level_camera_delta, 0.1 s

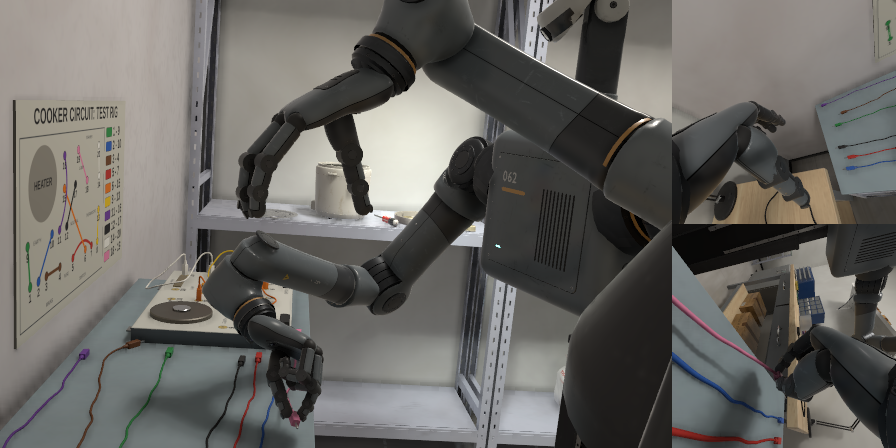R -26 418 888, 5 72 -69, 96 -21 -15, 0, tips 13 37 123, 24 56 125, 6 44 69, -13 40 61. L -21 96 665, 0 100 0, 93 0 36, 96, tips 17 13 122, 29 -106 123, 6 -107 125, -18 -107 121. Base. Camera 468, 1 17 99, 100 -8 0

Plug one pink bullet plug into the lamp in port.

R501464463500500500500t507509498i499490496m500500497r500500498 L500500500 B500500500
